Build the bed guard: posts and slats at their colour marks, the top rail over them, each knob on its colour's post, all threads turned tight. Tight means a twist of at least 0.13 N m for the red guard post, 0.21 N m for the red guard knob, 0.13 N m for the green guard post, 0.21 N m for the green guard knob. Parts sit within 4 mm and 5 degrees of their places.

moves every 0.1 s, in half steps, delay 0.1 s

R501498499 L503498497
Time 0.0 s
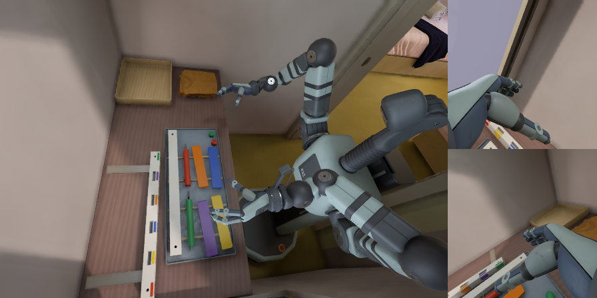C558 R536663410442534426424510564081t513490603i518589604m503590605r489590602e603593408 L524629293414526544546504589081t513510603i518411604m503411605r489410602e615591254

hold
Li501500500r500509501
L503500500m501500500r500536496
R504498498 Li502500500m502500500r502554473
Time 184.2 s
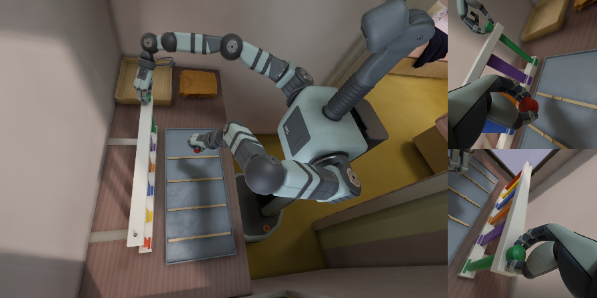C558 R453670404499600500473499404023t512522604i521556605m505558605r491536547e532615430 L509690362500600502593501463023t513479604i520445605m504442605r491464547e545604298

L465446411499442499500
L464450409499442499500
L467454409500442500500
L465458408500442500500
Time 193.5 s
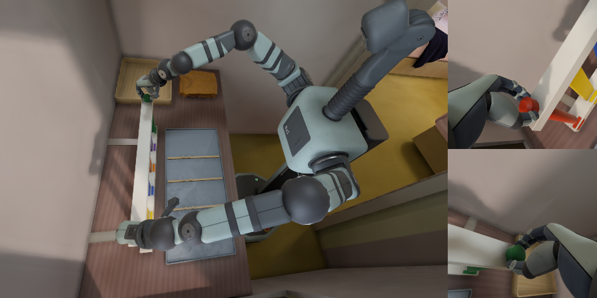C558 R453670404499600499412500548024t512521604i520556605m506558605r491536547e536597416 L468669276500600502598500480023t514480604i520445605m506443605r491463547e558592278

R509502508501562499500e488566396 L506502497497562500500
R507502510501558499500e495584397 L504502498500558500500
R506502505501548501500e494600415 L504502496500550500500e482576475
R503500500500538503500e497592448 L504502496500540500500
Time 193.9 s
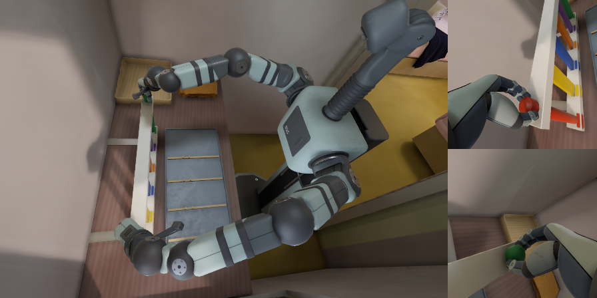C558 R453670404500600499444501583024t514520604i520556605m506557605r491536547e533610395 L469669275500600501578501437023t514480604i520445605m506443605r491463547e554603272

R504500501499534501500 L504502498500534500500
R506500503501526499500 L504502498499528501500
R506500503501514499500
L504502498500504500500
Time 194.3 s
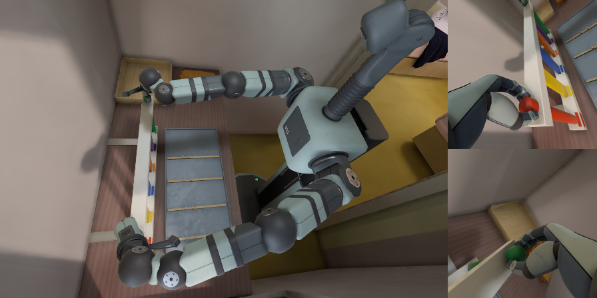C558 R453671404499600499466500594024t511521604i520556605m506558605r491536547e533623388 L469669275500600502559501419023t514480604i520445605m506443605r491463547e552615270

hold
R506500503t504519495i499490497
Lt498481495
hold
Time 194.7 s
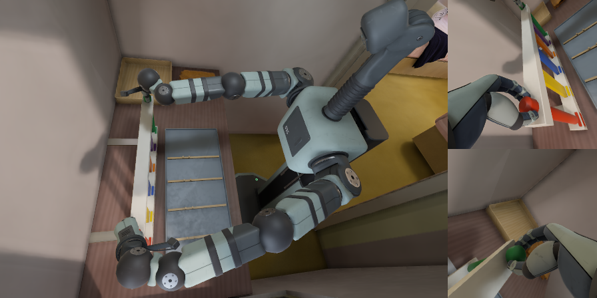C558 R453671404499600499468500595024t511521604i520556605m506558605r491536547e533623388 L469669275500600502557502418023t514479604i520445605m506443605r491463547e551616270

L504500501500500500500
hold
hold
hold
